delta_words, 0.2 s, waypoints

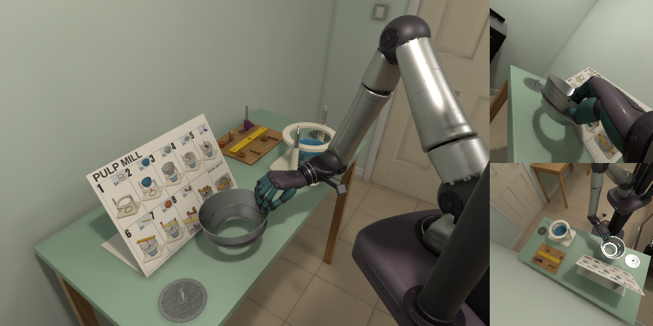R 62 593 663, -58 78 -23, -72 -62 -30, 0, tips 16 38 124, 21 51 126, 5 50 125, -12 52 122, -28 62 109. Base. Camera 719, 1 56 83, 100 -1 0

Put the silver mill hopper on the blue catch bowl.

R up 12 tipleft 1t503531485i498483492m500494496r500497499 B500500500
